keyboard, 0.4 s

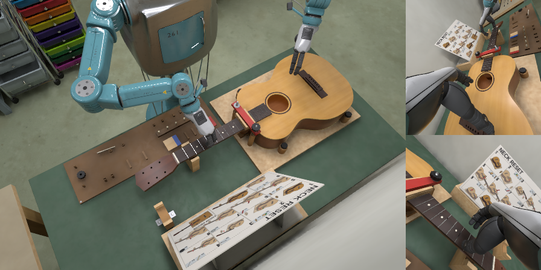R 10 930 460, 1 100 0, 56 -1 -83, 40, tips 15 21 124, 24 76 125, 6 75 125. L 352 860 752, 0 100 0, 23 0 97, 96, tips 15 12 123, 21 -106 124, 4 -106 125. Base. Camera 1089, 0 89 45, 100 0 0

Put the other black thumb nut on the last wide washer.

R> a94 f7 s19 q5 x1 thumb 0 -2 0 middle 0 -1 0
